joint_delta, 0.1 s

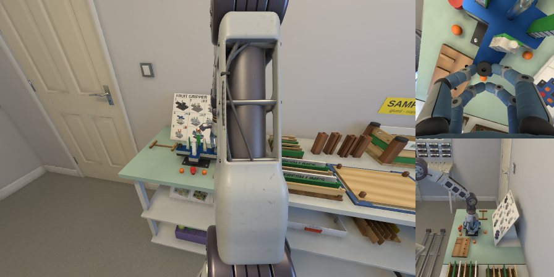R joints 51 23 110 0 46 -15, 627 -396 89, 0 0 -100, 80 -60 0, 22, tips 18 -20 146, 18 18 146, -18 6 142, -18 -5 142. Torso joints 315. Base. Head -52 31. Camera 295 119 511, 52 -68 -51, -79 -61 0

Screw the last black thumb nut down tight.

R500500500500500500483t500531484i500458475m500472481r500528482 B500500500
